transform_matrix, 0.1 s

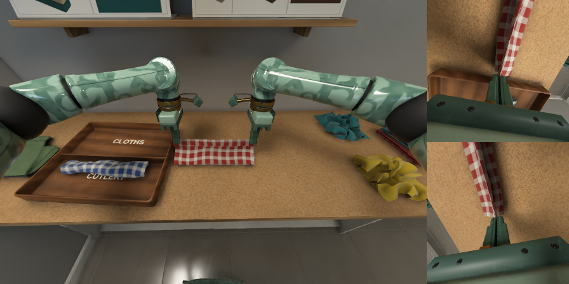R 554 -140 909, -14 2 -99, 99 0 -14, 2. L 554 130 910, -15 0 -99, -99 -1 15, 2. Base. Head 0 46. Camera 194 0 1267, 70 0 -72, 0 -100 0
right matrix: 0.005 0.991 -0.135 0.554 1.000 -0.003 0.019 -0.140 0.019 -0.135 -0.991 0.909; gripper: 0.002
left matrix: 0.006 -0.989 -0.148 0.554 -1.000 -0.006 -0.004 0.130 0.003 0.148 -0.989 0.910; gripper: 0.002
base: 0.000 0.000 0.000
head: 0.001 0.799

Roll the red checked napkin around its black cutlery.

right matrix: 0.006 0.985 -0.171 0.571 1.000 -0.003 0.019 -0.141 0.019 -0.171 -0.985 0.892; gripper: 0.003
left matrix: 0.006 -0.985 -0.174 0.570 -1.000 -0.007 0.005 0.131 -0.006 0.174 -0.985 0.893; gripper: 0.003
